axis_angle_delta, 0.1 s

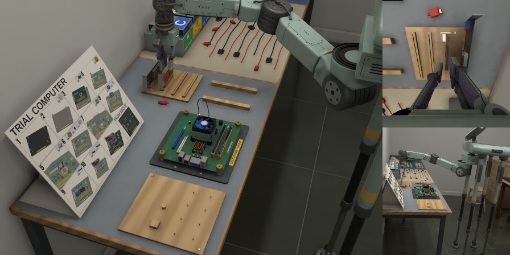R 836 -138 78, -1 0 -100, 100 0 -1, 16. Base. Camera 302 1089 936, 26 -71 -65, -94 -33 -1

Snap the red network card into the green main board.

position: 0.0 0.0 -0.2; rotation: -0.66 -0.75 -0.05 0.2
base: 0.0 0.0 0.0
